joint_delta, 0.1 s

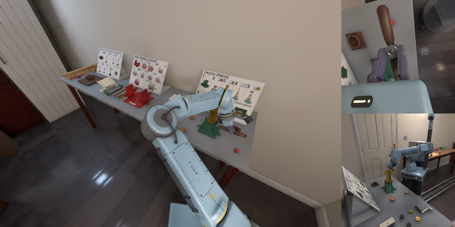R joints -55 60 -92 110 -122 -82 91, 472 -58 165, -19 -43 -88, -91 41 0, 22. Torso joints 495. Base. Camera 24 195 641, 75 9 -65, 12 -99 0

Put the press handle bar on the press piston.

R513475495404499404582491 B500500500
